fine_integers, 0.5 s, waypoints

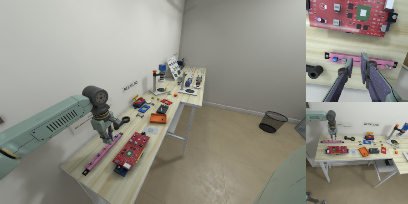R 656 -58 85, 0 0 -100, -65 76 0, 18. Base. Camera 232 -49 521, 72 -46 -52, -54 -84 0
65556,-5818,8542,-10902,29441,-45,1804,0,0,0

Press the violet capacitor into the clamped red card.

64712,1380,6342,-10920,29457,53,1806,23,-19,-2
